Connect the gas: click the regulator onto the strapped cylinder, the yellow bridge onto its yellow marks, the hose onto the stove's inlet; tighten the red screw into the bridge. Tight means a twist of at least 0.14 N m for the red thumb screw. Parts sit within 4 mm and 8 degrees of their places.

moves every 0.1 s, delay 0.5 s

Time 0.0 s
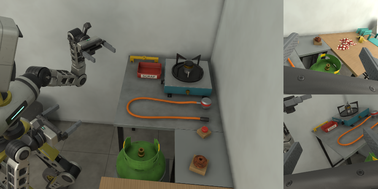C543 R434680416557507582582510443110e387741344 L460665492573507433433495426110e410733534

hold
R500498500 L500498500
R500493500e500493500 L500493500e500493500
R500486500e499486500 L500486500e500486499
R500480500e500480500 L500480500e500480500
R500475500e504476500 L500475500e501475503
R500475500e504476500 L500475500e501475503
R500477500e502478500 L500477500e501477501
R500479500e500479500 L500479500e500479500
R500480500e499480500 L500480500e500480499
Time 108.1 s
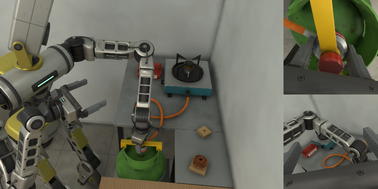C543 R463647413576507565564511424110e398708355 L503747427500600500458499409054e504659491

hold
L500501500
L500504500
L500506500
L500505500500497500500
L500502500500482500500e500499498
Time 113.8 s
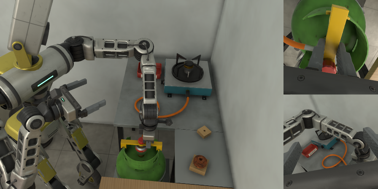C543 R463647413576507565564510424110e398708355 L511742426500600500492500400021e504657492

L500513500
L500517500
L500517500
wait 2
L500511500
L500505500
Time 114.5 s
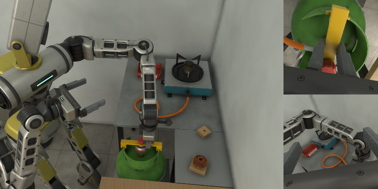C543 R462647413576507565564510424110e398708355 L511742426500600500493500400021e504657491

L500500500
L500496500
L500495500
hold
hold
L501497500
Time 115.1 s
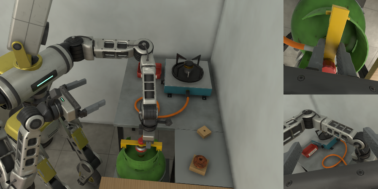C543 R463647413576507565564510424110e398708355 L511742426501600500493500400021e504657492

L501500500500501501525
hold
hold
hold
L499499500
L499488500
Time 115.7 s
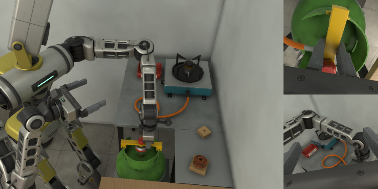C543 R463647413576507565564511424110e399708355 L511742426501600500493500400021e504657492

Re500500500 L501477501500499500500e500485505
L506473508500495498500
L510476515500491495500
L514486522499487493500
L517496526499485492500
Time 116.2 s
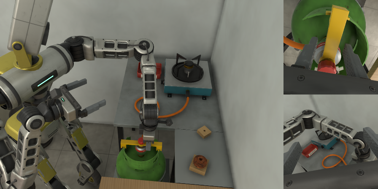C543 R463647413576507565564510424110e398708355 L511742426500600500492500400046e504657492

L519501528499484492500
L519501528499484492500
L518500528500484492500
L518500528500484492500
L519501528499484492500
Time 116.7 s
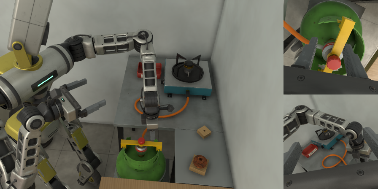C543 R463647413576507565564510424110e398708355 L516730434508600499508499400046e503650500

L518501528499484492500e494498516
L518500528499484492500
L518499527499484491500
L518500528500483491500
L518501529500483492500
